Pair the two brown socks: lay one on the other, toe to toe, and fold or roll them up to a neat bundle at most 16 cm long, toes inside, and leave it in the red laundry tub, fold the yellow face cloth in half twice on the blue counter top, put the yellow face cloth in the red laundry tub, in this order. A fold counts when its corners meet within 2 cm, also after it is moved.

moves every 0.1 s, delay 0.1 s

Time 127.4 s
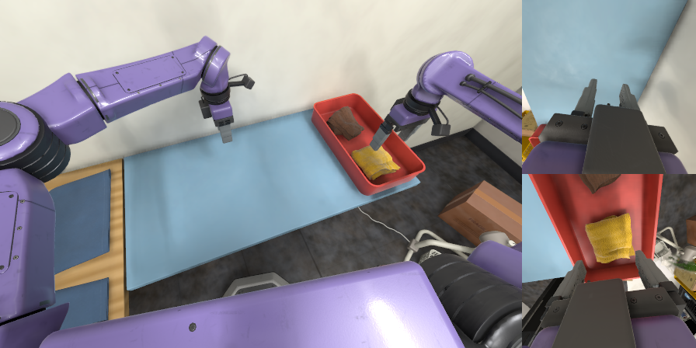C558 R593617351500600501594500534092e627565274 L473618359500600500466500594044e418555296 E490558

R478462483e499493500
R483471487e499494501
R489483492
hold
hold
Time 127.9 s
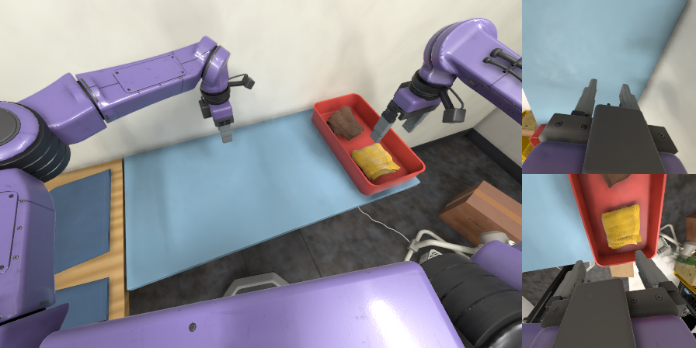C558 R585604346500600501594500534092e627564274 L474618359500600500466500594044e418555296 E490558

hold
hold
hold
hold
hold
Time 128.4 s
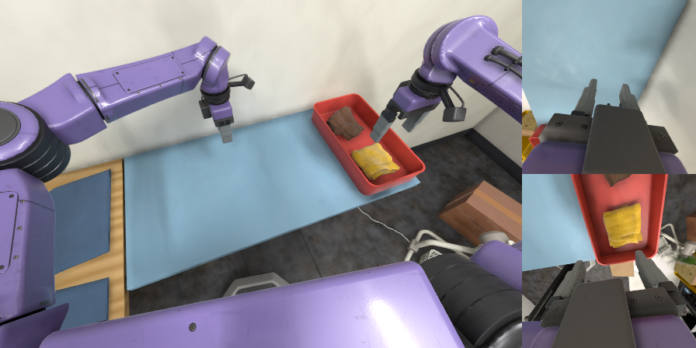C558 R585604346500600501594500534092e627564274 L474618359500600500466500594044e418555296 E490558

hold
hold
hold
hold
hold
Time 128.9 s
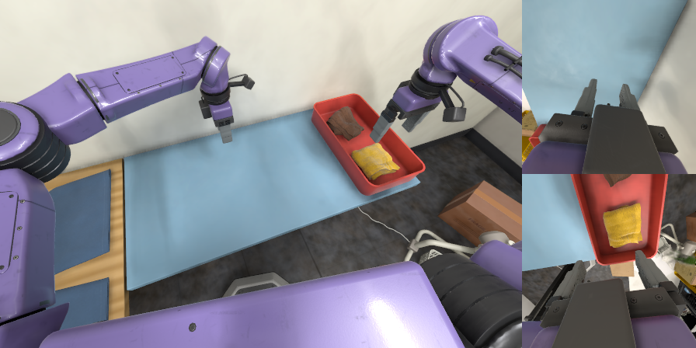C558 R585604346500600500594500534092e627564274 L474618359500600500466500594044e418555296 E490558

done
